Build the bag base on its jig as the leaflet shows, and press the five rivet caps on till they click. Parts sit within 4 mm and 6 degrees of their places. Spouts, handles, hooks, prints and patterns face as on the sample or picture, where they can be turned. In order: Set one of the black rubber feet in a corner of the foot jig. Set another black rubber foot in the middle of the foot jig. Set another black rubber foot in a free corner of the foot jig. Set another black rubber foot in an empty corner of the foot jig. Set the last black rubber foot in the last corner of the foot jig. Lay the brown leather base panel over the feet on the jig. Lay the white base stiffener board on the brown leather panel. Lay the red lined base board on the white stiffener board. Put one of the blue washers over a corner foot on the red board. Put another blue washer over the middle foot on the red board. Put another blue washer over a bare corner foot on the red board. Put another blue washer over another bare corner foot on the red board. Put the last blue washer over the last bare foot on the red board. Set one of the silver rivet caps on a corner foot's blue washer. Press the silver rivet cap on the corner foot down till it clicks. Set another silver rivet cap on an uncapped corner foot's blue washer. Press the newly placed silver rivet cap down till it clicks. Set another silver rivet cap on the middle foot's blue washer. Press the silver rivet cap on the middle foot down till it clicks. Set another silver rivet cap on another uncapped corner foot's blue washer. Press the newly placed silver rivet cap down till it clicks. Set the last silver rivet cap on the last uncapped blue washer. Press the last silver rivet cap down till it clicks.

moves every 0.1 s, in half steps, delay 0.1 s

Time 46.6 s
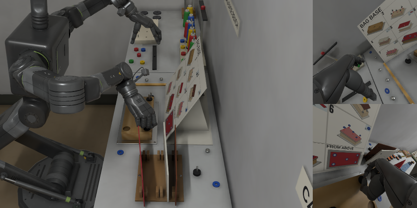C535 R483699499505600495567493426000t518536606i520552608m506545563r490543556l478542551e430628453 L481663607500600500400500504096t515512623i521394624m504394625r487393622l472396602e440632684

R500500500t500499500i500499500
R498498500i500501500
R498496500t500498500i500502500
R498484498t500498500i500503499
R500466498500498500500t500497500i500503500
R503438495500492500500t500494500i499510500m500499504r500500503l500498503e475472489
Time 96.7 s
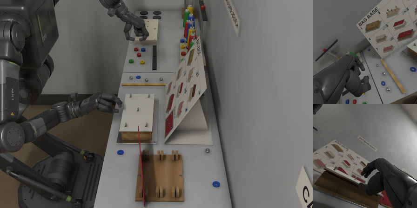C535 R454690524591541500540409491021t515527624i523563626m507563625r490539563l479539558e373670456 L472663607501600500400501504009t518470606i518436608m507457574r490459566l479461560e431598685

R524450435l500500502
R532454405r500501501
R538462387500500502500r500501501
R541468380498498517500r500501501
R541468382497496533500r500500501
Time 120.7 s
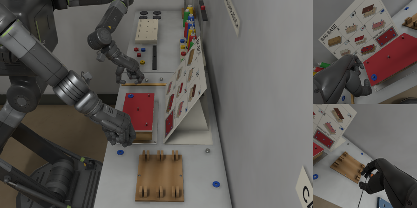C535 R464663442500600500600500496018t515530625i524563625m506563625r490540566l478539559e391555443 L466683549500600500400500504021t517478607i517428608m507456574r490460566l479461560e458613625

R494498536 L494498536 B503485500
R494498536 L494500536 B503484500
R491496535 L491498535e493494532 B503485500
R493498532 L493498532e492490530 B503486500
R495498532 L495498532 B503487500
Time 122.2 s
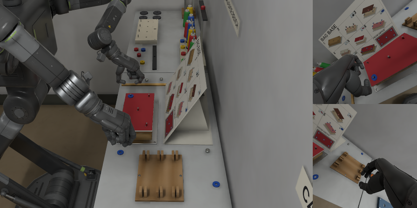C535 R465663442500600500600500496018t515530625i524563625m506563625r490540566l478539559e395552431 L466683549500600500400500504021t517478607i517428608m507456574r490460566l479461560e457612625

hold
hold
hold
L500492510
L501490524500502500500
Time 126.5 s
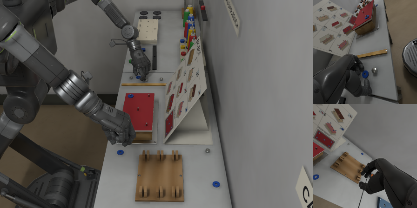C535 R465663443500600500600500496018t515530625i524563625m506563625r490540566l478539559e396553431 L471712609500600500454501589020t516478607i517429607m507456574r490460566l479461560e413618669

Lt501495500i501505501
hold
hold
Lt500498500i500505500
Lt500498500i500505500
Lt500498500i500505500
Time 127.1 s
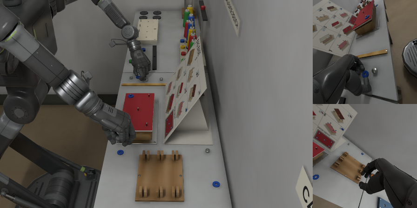C535 R465663443500600500600500496018t515530625i524563625m506563625r490540566l478539559e396552431 L471713609500600500454501589012t517473606i518436607m507456574r490460566l479461560e413618669

Li500502500
Lt500499499m499500499
Lt500497499i500503499m500500497r500500498l500499498
Lr500500497l500500497
L500496498t501496499i501504499m500500497
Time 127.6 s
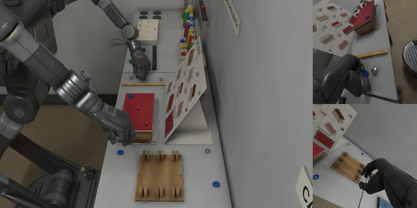C535 R465663443500600500600500496018t515530625i524563625m506563625r490540566l478539559e396552431 L471712609500600500454500589010t517471607i518437608m507456572r490460564l479461558e413618669

L498486492t500496498i501505498m500500497r500500497l500500498
L500474473500498500500i501506498m500500497r500500497l501499498e500496500
L504464444500496500500e513492495
L503460413500492500500t500495497i501507497m500500497r500500497l501499498e528500488
L505460394500488500500e542510478
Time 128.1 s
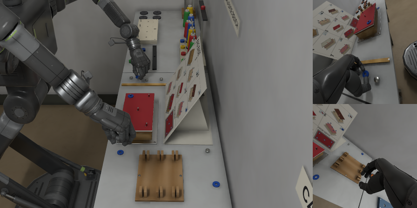C535 R465663443500600500600500496018t515530625i524563625m506563625r490540566l478539559e396552431 L471707602500600500452500588009t518471607i518437608m507456568r490460561l479460555e414617669

L505462384500484500500m500500497r500499497l500500498e551516472
L506462382500480500500
L508462377500476500500m500499497r500499498l500499498
L508460377500476500500
L508460377500476498500
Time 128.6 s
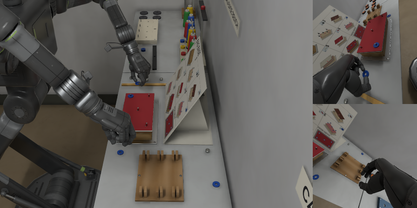C535 R465663443500600500600500496018t515530625i524563625m506563625r490540566l478539559e396552431 L473698572500600500439500579009t518471607i518437608m507456564r490459557l479459552e428621661

L506460378500476498500r500499499l500499499e584522416
L506462378498478500500e583516404
L505460376498480500500e578512392
L506464380500484500500r499499499e569508388
L504472388500488500500e558504391
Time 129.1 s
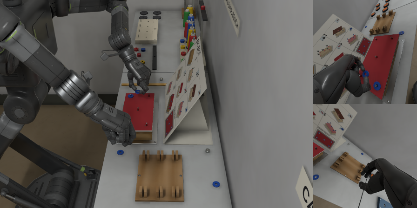C535 R465663443500600500600500496018t515530625i524563625m506563625r490540566l478539559e396552431 L474688541500600500426500567010t518471607i518437608m507455563r490458556l478458551e448626638

L502486409e541504407
L500506445
L499516478
hold
L498502502
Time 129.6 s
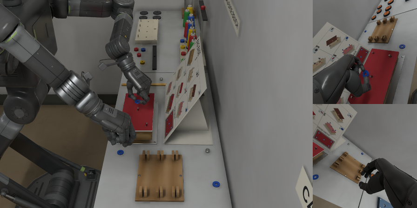C535 R465663442500600500600500496018t515530625i524563625m506563625r490540566l478539559e396552431 L475688524499600500423499564010t518471607i518437608m507455563r490457556l478458551e457628619

hold
hold
hold
hold
hold
L499498504
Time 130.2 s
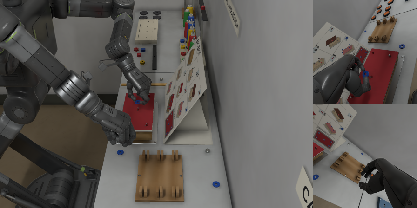C535 R465663442500600500600500496018t515530625i524563625m506563625r490540566l478539559e396552431 L475688524500600500423500564010t518471607i518437608m507455563r490457556l478458551e457629619

L499498504
hold
hold
L498512502
L498524502
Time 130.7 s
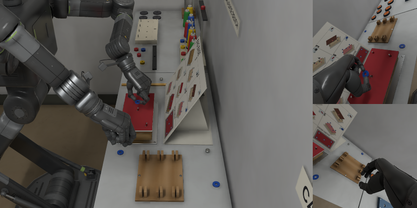C535 R465663442500600500600500496018t515530625i524563625m506563625r490540566l478539559e396552431 L475688525500600500423500564010t518471607i518437608m507455563r490457556l478458551e457629620

L497530503
L498528502t499496498i501508496
L498524502
L498520500
L498514500
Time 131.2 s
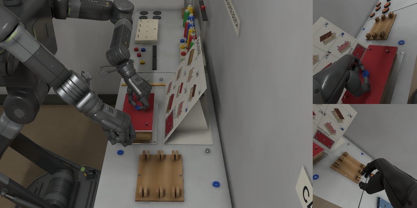C535 R465663442500600500600500496018t515530625i524563625m506563625r490540566l478539559e396552431 L475696525500600500423500564010t517471607i518437608m507455563r490457556l478458551e456633619

L498512502
L498508502
hold
hold
Lt500498499i501504498
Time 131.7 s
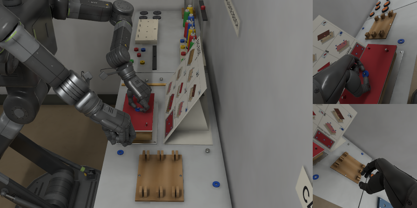C535 R465663442500600500600500496018t515530625i524563625m506563625r490540566l478539559e396552431 L474697525500600500423500564010t517471607i518437608m507455563r490457556l478458551e456635619

Lt500500501i500501500
Lt500501500i500499500
L501500504t500502500i500498500
L502492508t500503500i500497500
L503482516t500504500i500497500
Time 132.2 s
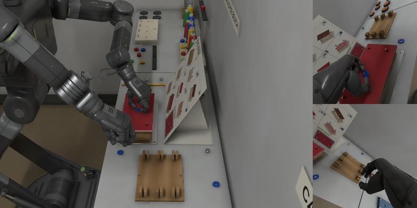C535 R465663442500600500600500496018t515530625i524563625m506563625r490540566l478539559e396552431 L475697525500600500423500564013t517473607i518435608m507455563r490457556l478458551e455635619

L511474541500498498500t499506500i499493500m500501504r500500503l501502502e494474536
L522476571t500504500m500502507r500501504l500501503
L532478599500496498500m500502507r500502507l501502506
L536482617498492498500m500500506l500501504
L540484622498490498500m500499504r500500504e446470596
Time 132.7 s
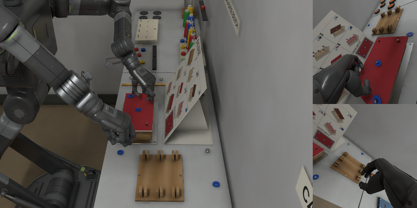C535 R465663442500600500600500496018t515530625i524563625m506563625r490540566l478539559e396552431 L481692544501600499421501561020t517478607i517428608m507457571r490459562l478460556e449629636

L540486624498490498500m500499503r500500502l500500502e441470587
L540486624499490496500r500500502e436470582
L540488624499488496500e435474574
L540486622497488497500r500500502l501500501e434478564
L540488622497488497500e436480555
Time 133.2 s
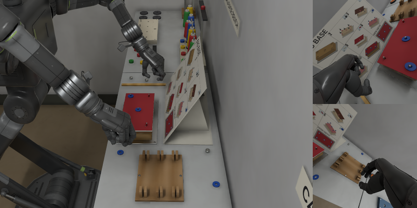C535 R465663443500600500600500496018t515530625i524563625m506563625r490540566l478539559e396552431 L491689571504600498416504554021t517478607i517428608m507456574r490459565l478460558e437623653

L547490621499486496500e446482543
L558500612499486496500l500501501e461486529
L580512591497488497500
L598526564497488497500
L610542535499490496500
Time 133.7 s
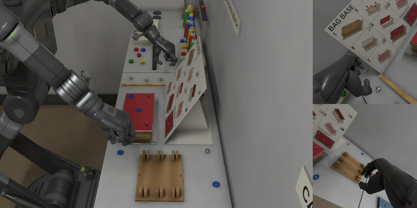C535 R464663443500600500600500496018t515530625i524563625m506563625r490540566l478539559e396552431 L509691600507600496410508543021t517478607i517428608m507456574r490459566l478461560e428620661

L615550511499490496500
L614552497499492496500e576530426
L609550494499494496500e574534416
L593544494502496498500
L572534494
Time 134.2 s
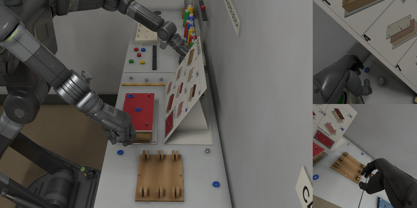C535 R465663443500600500600500496018t515530625i524563625m506563625r490540566l478539559e396552431 L537703601509599496408510538021t517478607i517428608m507456574r490459566l478461560e445628643

L544522494
L520510496
L506502499500500498500
L502500500
hold
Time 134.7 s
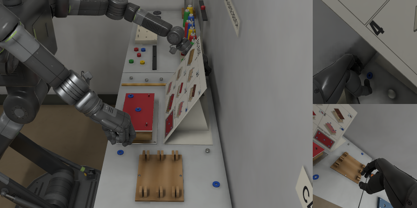C535 R465663443500600500600500496018t515530625i524563625m506563625r490540566l478539559e396552431 L543706601510599496408511538020t517478607i517429608m507456574r490459566l478461560e448632636

hold
L502512498
L503524495i499498499
L503534493
L503532495
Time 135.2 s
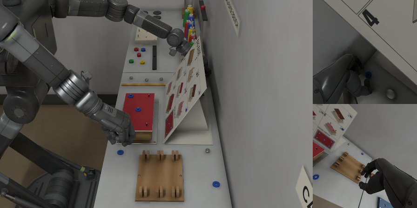C535 R464663443500600500600500496018t515530625i524563625m506563625r490540566l478539559e396552431 L543709600511599496408512538020t517478607i517430607m507456574r490459566l478461560e448634635

L503522497i499497500
hold
Li499496500
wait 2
Lt500495500i500503501
Li500504501
Li500504500
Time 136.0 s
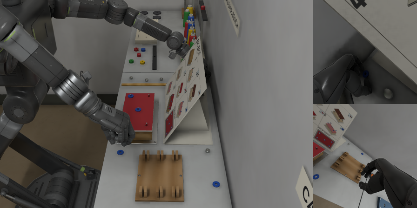C535 R464663443500600500600500496018t515530625i524563625m506563625r490540566l478539559e396552431 L543712600512599496408513538019t517477606i517430607m507456574r490459566l478461560e448637634

Li501505500
Li501505500
Lt501498501i501505500
Lt500497501i500505500
Lt501500501i500501500
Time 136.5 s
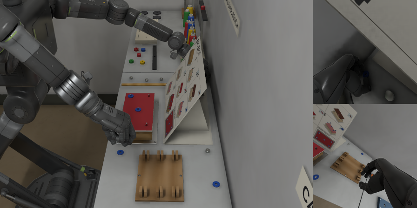C535 R465663442500600500600500496018t515530625i524563625m506563625r490540566l478539559e396552431 L544712600511599496408511537010t517473605i518438608m507456574r490459566l478461560e449637633

Lt500498499i500503498r500500499l501499499
Lt501497499i501504498m500500497r500500497l501499498
L493500497i501504498l501500497
L489490498t500497499i501505498m500500497r500500497l500500497
L475476497i501506497m500500497r500500497
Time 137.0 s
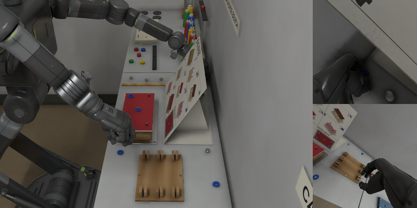C535 R465663443500600500600500496018t515530625i524563625m506563625r490540566l478539559e396552431 L544712600510599496408511537009t518471606i518437608m507456572r490459564l479461558e449637633

L449462501m500500497r500500497l500500498e478448558
L419454504t500500499i501504498m500500497r500500497l501499498
L395454505m500500497
L384452501t500499498i501505497r500499498l500499498
L381452498t500497498m500499498r500499498
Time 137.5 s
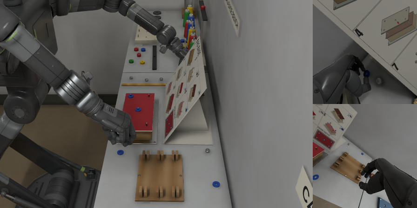C535 R465663443500600500600500496018t515530625i524563625m506563625r490540566l478539559e395552431 L530704601510599496408511537009t518471606i518438608m507456567r490460560l479460554e441626648

L384452485i501505498m500499498r500499498l500499498
L391454463t500496498i501506498m500499498r500499498
L408458435i501507497m500500498r500499498
L427464410l500499499e507502494
L445470391m500500499r500499499e537504473
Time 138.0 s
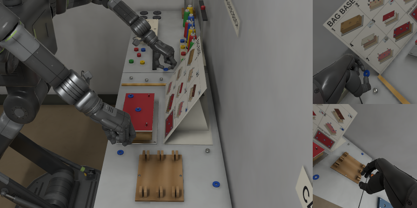C535 R465663443500600500600500496018t515530625i524563625m506563625r490540566l478539559e396552431 L502692594511599496408511537009t518470607i518438608m507455564r490458557l478459552e425623662

L458472384e556506457
L464476383500500502500
L465476381
L466480385
L468488394e561514425
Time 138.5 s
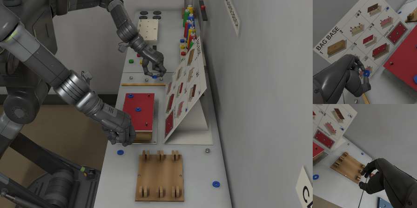C535 R465663443500600500600500496018t515530625i524563625m506563625r490540566l478539559e396552431 L491686566510599496408510537009t518470607i518438608m507455563r490457556l478458551e438626651

L474500420t499498498i501506497
L483514452t499500498i501505498
L492520481i501504498m500500502r500500501l501501501
Lt499500499r500501502l501501502
Lm500501503
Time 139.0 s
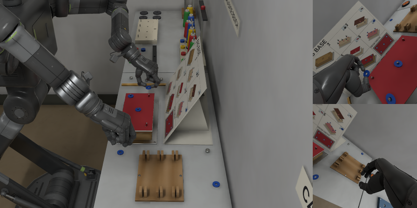C535 R465663442500600500600500496018t515530625i524563625m506563625r490540566l478539559e396552431 L485687548510599496408510537010t517471606i518438608m507455563r490457556l478458551e448630638

Lr500501502l500501502
hold
L500500502
L498512502
L499524504
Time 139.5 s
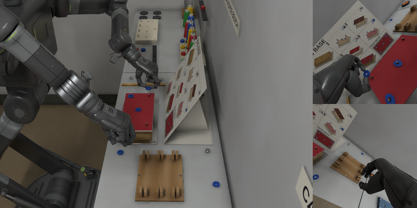C535 R465663442500600500600500496018t515530625i524563625m506563625r490540566l478539559e396552431 L485688548510599496408510537009t517471606i518438608m507456566r490459559l478460554e448630638

L499530504
L499530504
L499526504
L498518502
L498514500
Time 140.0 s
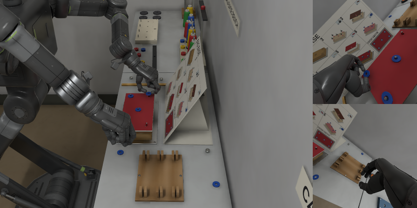C535 R465663442500600500600500496018t515530625i524563625m506563625r490540566l478539559e396552431 L485695549509599496408510537009t517471606i518438608m507456566r490459559l478460554e447634638

L500512500
L498508502
L498502502
hold
hold
R501488494 L498500502i500501499
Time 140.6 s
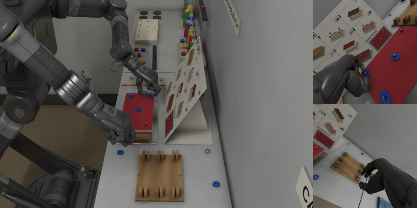C535 R465663442500600500600500496018t515530625i524563625m506563625r490540566l478539559e396552431 L485697549509599496408510537009t517471606i518438608m507456566r490459559l478460554e446636637

R504482483 Lt500499500i500501500
R514486460 Lt500501500i500499500
R521496440 L500496500t500503500i500498500
R525506427 L499488494t500504500i500497500e507490494
R525508427 L494478483t499505500i499493500m500500502r500500501l500500501e512486489
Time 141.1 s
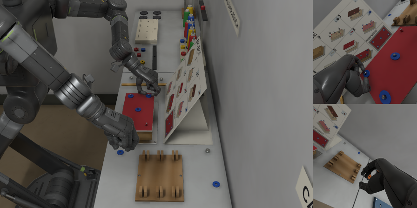C535 R469662431500600500600500496018t515530625i524563625m506563625r490540566l478539559e395553430 L485697548510599496408510537013t517474606i518436608m507456566r490459559l478460554e447635637

R516508445 L485474458500504500500t500505500i499492499m500500505r500501503l500500502e522492469
R511504467 L472476430500508502500t500502500m500500506r500501505l500500503e533500444
R503500487 L462480404502516502500m500500505r500501505e540502421
R501498496 L459482390503522503500r500500502e540500405
L457484382503526503500r500500502l501501503e537496400
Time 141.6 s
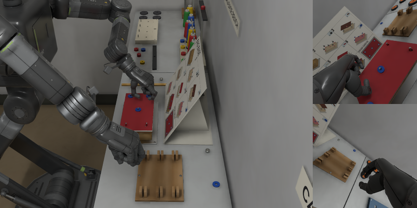C535 R471663423500600500600500496018t515530625i524563625m506563625r490540566l478539559e396557427 L479692532508600496411509545020t516478606i517428607m507456573r490460565l478460557e453635627

R498498502 L456486385503528505500m500500501
L456486385503530505500
L455486383503532503500
L455490381503532503500e511492391
L456498385501528504500e503492393
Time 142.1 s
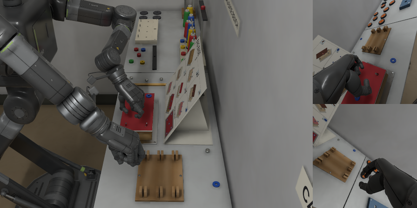C535 R471663422500600500600500496018t515530625i524563625m506563625r490540566l478539559e396556427 L468689502503600499425503566020t516477606i517428607m507456574r490460566l479461560e460634601

L461526398501524504500e487526407
L467556415501522504500e467574425
L478574448500514502500e457598454
L489574478500506500500e457592481
L495558497500502500500e468564495
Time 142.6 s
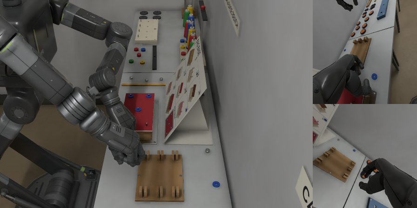C535 R471663422500600500600500496018t515530625i524563625m506563625r490540566l478539559e396556427 L460700481500600500438500579020t516477606i517428607m507456574r490460566l479461560e455644580

L498532502
L500512502
hold
hold
hold
hold
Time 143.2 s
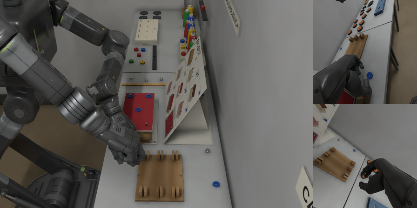C535 R471663422500600500600500496018t515530625i524563625m506563625r490540566l478539559e396556427 L460706480500600500439500579020t516477606i517428607m507456574r490460566l479461560e451653579

hold
L498498502
R501496504
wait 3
L498510502e489520498
L496522501e479536498
L497530503e479534498
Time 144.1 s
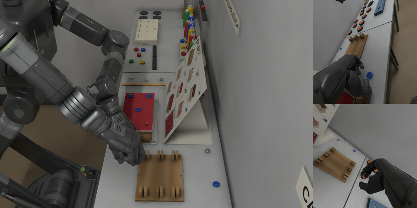C535 R472663423500600500600500496018t515530625i524563625m506563625r490540566l478539559e397556427 L460708480500600500439500579020t516477606i517428607m507456574r490460566l479461560e449656579

L498526500
L498518502
hold
hold
Lt501498500i500502501
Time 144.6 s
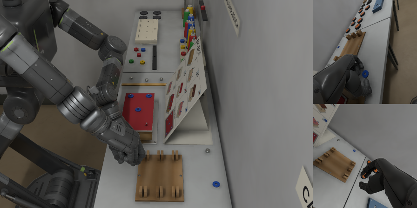C535 R472663423500600500600500496018t515530625i524563625m506563625r490540566l478539559e397556427 L459713480500600500439500579020t516477606i517428607m507456574r490460566l479461560e447659579

Lt501495500i500504501
hold
Li500504501
Li500504500
Lt500499500i500504500
Lt500498500i500504500
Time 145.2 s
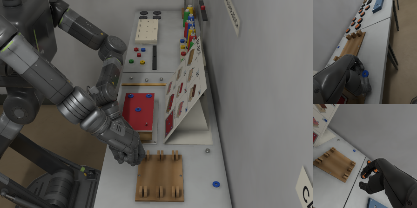C535 R472663423500600500600500496018t515530625i524563625m506563625r490540566l478539559e397556427 L459713480500600500439500579012t517472606i517434607m507456574r490460566l479461560e447659579

Lt500497500i500504501
Lt500501500i500499500
Lt500499499i500501499m500500499r500500499l500500499
L500498502t500497499i500503499m500500497r500500497l500500498
L500484502t500497499l500500497
L501466504500498500500t500497499m500500497r500500497
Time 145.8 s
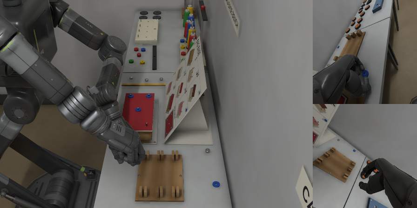C535 R472663423500600500600500496018t515530625i524563625m506563625r490540566l478539559e397556427 L459713480500600500439500579010t517471606i518436607m507456573r491460565l479461559e447659579

L503440512500492500500t501496499i501504499m500500497r500500497l500500498
L506420525498486500500i501505498m500500497l500500498
L511410551498482500500i501504499m500500497r499500497l500499498e524468536
L514414573500478500500t500497499m500500497r499499498l500499498
L518424582502480500500
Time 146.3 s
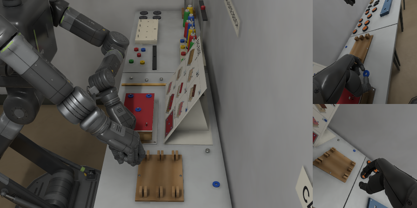C535 R472663423500600500600500496018t515530625i524563625m506563625r490540566l478539559e397556427 L461698485500600499432500574009t518470607i518437608m507456568r490460561l479460555e451654584

L517444578500484500500t500496498i500505498m500499498r500499498l500499498
L512476555t500495498m500499498
L505504532i501506497m500499498r500499498l500499498
L501512512502500500500i501505498m500500498r500499498
Lt500497498i500503498m500500499
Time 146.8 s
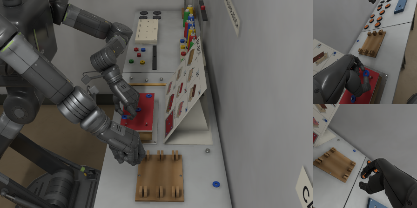C535 R472663423500600500600500496018t515530625i524563625m506563625r490540566l478539559e397556427 L464688501500600499424500566009t517470607i518437608m507455564r490458557l478458552e453651596

Lt500498498m500500501r500499501l501501501
Lm500500502r500500502
Lt500498499m500501503l501501502
L499504504
L499518504
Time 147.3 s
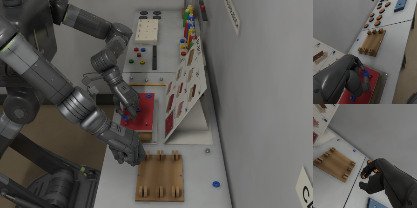C535 R472663423500600500600500496018t515530625i524563625m506563625r490540566l478539559e397556427 L464688501500600500424500566009t517470606i518437608m507456565r490458558l479459553e453651596

L501528504
L501528504
L501524504e497506503
L498520502
L498516502
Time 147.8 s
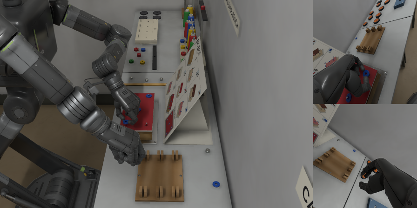C535 R472663423500600500600500496018t515530625i524563625m506563625r490540566l478539559e397556427 L465694502500600500424500566009t517470607i518437608m507456566r490458559l479459554e452654597

L498514502
L498510502
hold
L498502502r500500501
Li501504499r499500500
Lt501496498i501505498m500499499r500500499l500500499
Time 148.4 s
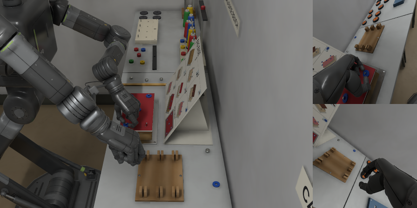C535 R472663423500600500600500496018t515530625i524563625m506563625r490540566l478539559e397556427 L465697502500600500424501565009t517470606i518437607m507456566r490458559l479459554e451655598

Li501506498m500499498r500499498l500499498
Lt500495498m500499497r500499498
Lt500494498i501507498r500499498
hold
Rt499499500i500502501 Li501507497m500500499l500500499
Rt499490502i499512503m499492494
Rt500475502i498527502m499482476
